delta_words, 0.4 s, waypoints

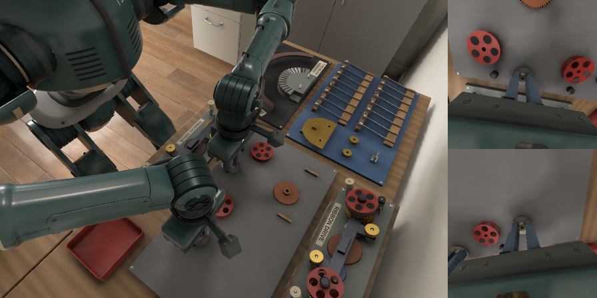R -38 532 177, 0 100 0, -57 0 -82, 15. L 28 533 342, 0 100 1, -57 0 -82, 15. Base. Camera 550, 2 81 58, 100 -2 0

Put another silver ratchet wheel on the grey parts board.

R right 0 open 12 L down 2 open 12 B500500500
